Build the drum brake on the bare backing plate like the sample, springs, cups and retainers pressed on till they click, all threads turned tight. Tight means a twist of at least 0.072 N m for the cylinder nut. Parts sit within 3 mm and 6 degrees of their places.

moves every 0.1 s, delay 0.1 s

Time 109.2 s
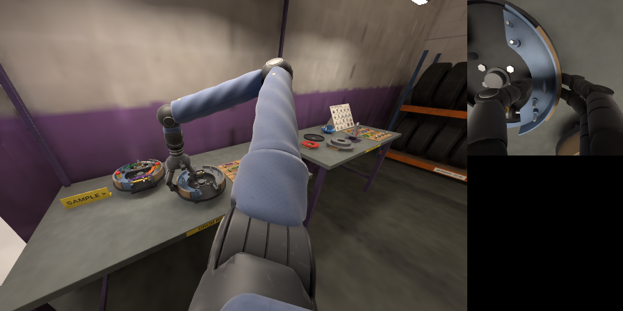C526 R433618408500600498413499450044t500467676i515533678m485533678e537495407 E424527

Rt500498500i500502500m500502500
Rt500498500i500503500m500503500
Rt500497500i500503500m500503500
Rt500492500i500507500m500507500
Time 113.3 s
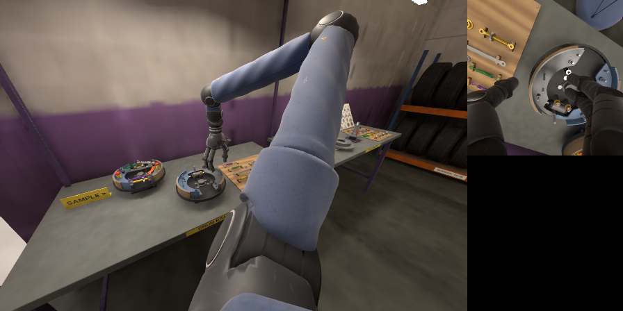C526 R482600434500600498448498414082t500441677i515545676m485546676e569471378 E424527

R556510528501479500500t500509500i500488486m500488486
R556512527501478499500t500512493i500489492m500489491
R556514527501478499500t500512488i500490498m500490497
R555515527502479499500t500512485i500495500m500494500
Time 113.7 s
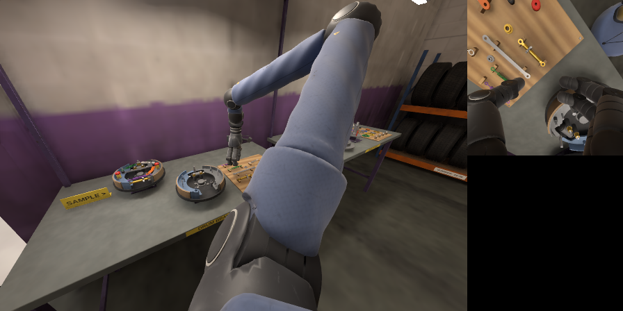C526 R503605445500600498475498403057t500452675i515531660m485532661e573469374 E424527

R555515527502480500500t500512488i500495500m500495500
R555515527501480500500t500509493
R555515527501481499500t500507498
R552515526501484499500t500505500
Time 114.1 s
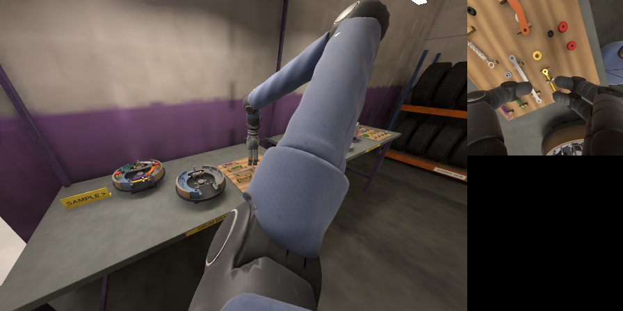C526 R530613459499600499509499400032t500469658i515524660m485524660e575470373 E424527

R549514524501486499500t500505500
R542514521501489499500t500505499i500499499m500499499
R533513517501492499500t500501500i500500501m500499500
R521514511501495499500t500502499i500498499m500497499
